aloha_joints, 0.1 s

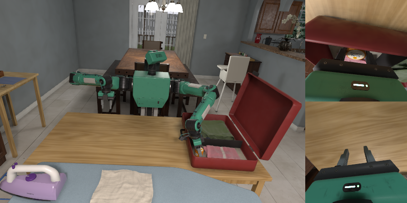R joints 120 71 -99 126 109 -100 56, 423 -332 981, 0 0 -100, 1 100 0, 48. L joints 106 30 -122 72 94 -84 125, 727 323 838, 2 34 -94, -100 5 -1, 55. Torso joints 487. Base. Camera 1750 -38 1633, -91 3 -41, 1 100 6
[1.857, 0.528, -2.128, 1.250, 1.643, -1.460, 2.181, 0.50, 2.094, 1.241, -1.720, 2.201, 1.908, -1.744, 0.983, 0.44, 0.487, 0.000, 0.000, 0.000]

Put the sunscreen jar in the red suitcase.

[1.852, 0.528, -2.128, 1.247, 1.641, -1.457, 2.182, 0.41, 2.094, 1.241, -1.720, 2.201, 1.908, -1.744, 0.983, 0.44, 0.487, 0.000, 0.000, 0.000]
